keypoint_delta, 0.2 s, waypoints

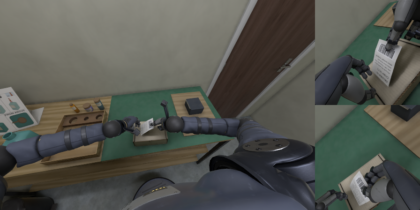R -31 560 325, -79 60 10, 52 58 63, 0, tips 16 41 124, 22 63 125, 7 49 125, -10 41 60, -22 41 54. L -133 589 310, 10 99 2, -24 4 -97, 31, tips 15 -24 124, 24 -70 125, 6 -69 125, -9 -40 66, -21 -39 59. Base. Camera 726, 0 76 65, 100 0 0

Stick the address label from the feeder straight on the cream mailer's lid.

R500500499502504505497498500t500504499i500499500m500497499r500500500l500500500 L501500501497501495499501504t500501500i500500500m500500500r500500499l500500500 B500500500
